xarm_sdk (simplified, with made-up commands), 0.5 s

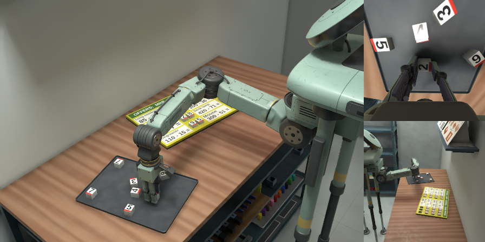R 545 397 33, 0 0 -100, 27 -96 0, 31. Base. Camera -209 1060 1025, 55 -61 -57, -75 -65 -4
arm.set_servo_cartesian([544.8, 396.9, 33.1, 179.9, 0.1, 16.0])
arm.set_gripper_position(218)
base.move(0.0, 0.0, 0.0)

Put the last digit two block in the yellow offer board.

arm.set_servo_cartesian([544.9, 395.9, 53.0, 179.9, 0.0, 16.0])
arm.set_gripper_position(175)
base.move(-0.2, -0.1, 0.0)
